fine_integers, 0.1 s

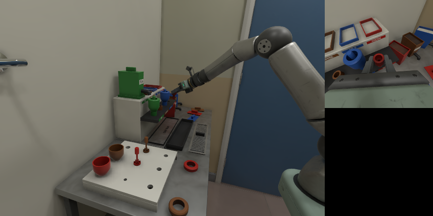R 655 -408 228, 81 -26 -53, -34 -94 -6, 31. Base. Camera 438 548 437, 28 -91 -31, -95 -31 3
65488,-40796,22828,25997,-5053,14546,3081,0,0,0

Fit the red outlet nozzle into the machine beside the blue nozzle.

68679,-42899,21421,26214,-3590,14658,0,-19,2,0
